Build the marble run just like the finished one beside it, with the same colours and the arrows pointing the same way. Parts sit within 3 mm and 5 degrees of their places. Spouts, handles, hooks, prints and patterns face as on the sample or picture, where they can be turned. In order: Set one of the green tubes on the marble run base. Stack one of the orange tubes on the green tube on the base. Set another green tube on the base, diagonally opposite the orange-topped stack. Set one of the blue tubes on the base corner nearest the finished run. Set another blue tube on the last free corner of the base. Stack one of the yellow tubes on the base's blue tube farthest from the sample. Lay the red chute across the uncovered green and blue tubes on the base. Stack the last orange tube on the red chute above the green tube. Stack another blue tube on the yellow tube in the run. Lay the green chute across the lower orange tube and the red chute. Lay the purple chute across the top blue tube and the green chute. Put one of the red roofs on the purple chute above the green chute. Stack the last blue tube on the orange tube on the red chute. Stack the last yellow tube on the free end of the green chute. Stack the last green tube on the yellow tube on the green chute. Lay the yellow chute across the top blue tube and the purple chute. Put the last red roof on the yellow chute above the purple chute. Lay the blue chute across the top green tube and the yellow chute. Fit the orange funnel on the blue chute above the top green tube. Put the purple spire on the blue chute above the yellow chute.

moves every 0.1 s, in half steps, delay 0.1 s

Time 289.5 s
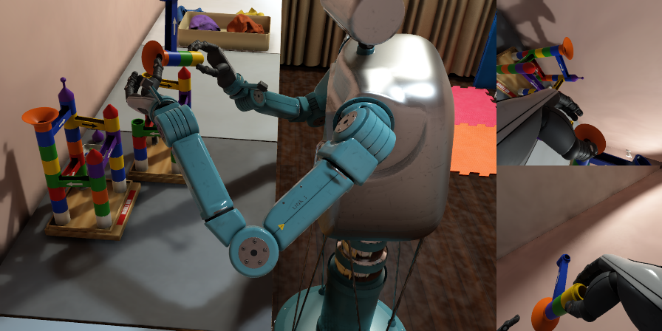C534 R477630559441465427465430562029t515524624i521567625m505569625e567693615 L454623516497463593573436476055t515488624i521418625m505418625e514671429

L557558560486502485500
L554542578494502488500
L549522592504502495500
L544508595512504501500
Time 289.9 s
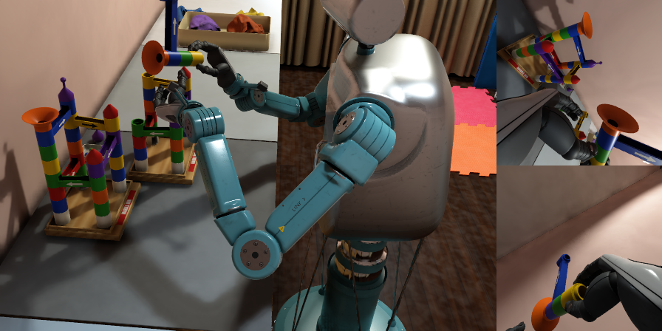C534 R477630559441465427465430562029t515524624i521567625m505569625e567693615 L466634530494470595566428481055t515488624i521418625m505418625e517676432

L532498584515504504500
L524492568516504505500
L514492548512502504500
L508494533508502503500
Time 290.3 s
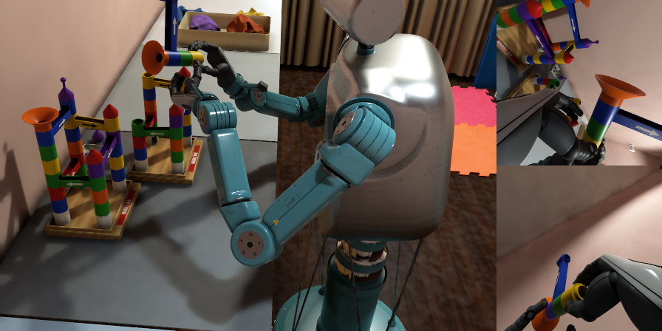C534 R477630559441465427465430562029t515524624i521567625m505569625e567693615 L472633546498460591568432472055t515488624i521418625m505418625e517683448

L502496517
L500498507503500500500
hold
L500500500500500500500
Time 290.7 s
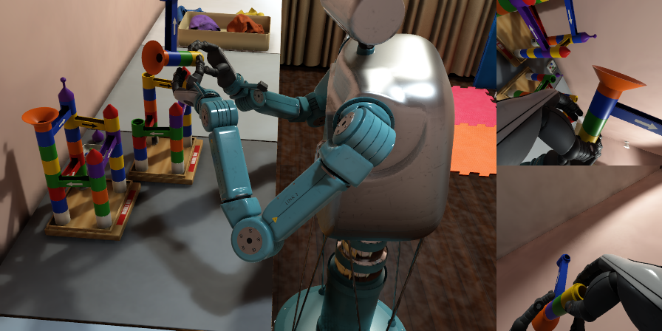C534 R477630559441465427465430562029t515524624i521567625m505569625e567693615 L473632549499457590568433469055t515488624i521418625m505418625e518685453

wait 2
L500498507m499501500
L499494514499502502500t500491499i500506499m500503499
L500492520t500498500i500502500m500502500
L500490520499500502500t500494500i500504500m500503500
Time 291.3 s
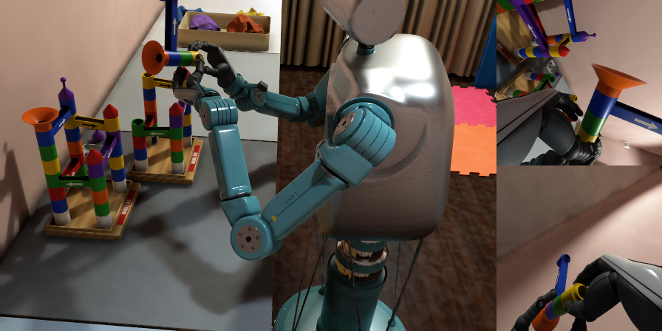C534 R477630559441465427465430562029t515524624i521567625m505569625e567693615 L473631551499457591568434469052t515487624i521420625m504419625e517685454

L500492517t501484497i500511499m500507499
Ri500481493m500488496 L499494512t500498500i500502500m500501500
Lt500504500i500498500m500500501
Lt499508501i500495501m500498501
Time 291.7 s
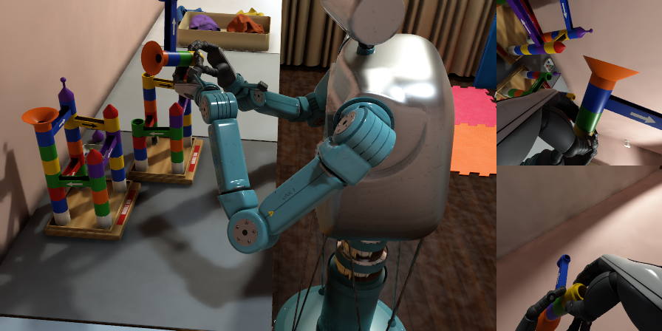C534 R477630559441465427465430562029t515524624i521567625m504569625e567693615 L473630554500458591569434470036t516477623i521427625m504425624e515684458

L502500501
Lt500502500
hold
Lt500499500
